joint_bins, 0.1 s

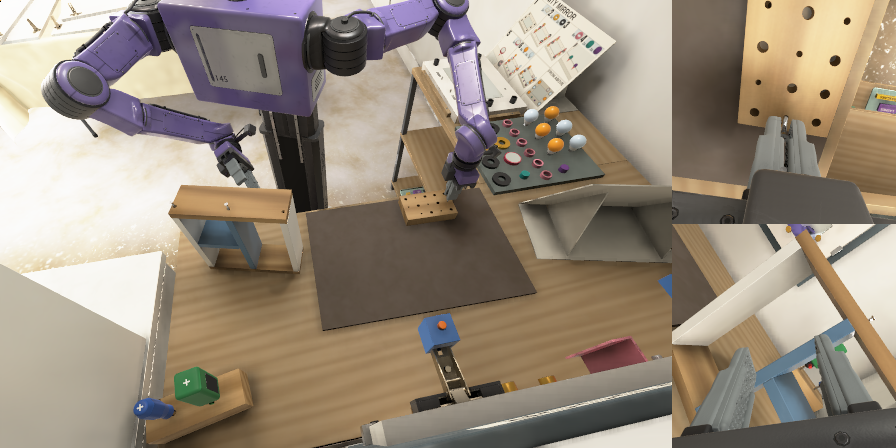R joints 96 1 32 134 -77 123 25, 326 53 184, 72 70 -1, 29 -28 91, 50. L joints 84 140 68 120 58 77 73, 145 581 79, 0 1 -100, -92 -39 0, 7. Torso joints 826. Base. Camera 794 414 799, -54 -15 -83, -24 97 -2

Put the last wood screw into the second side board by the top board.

128 128 128 128 128 128 128 137 126 126 139 137 129 139 133 0 128 128 128 128
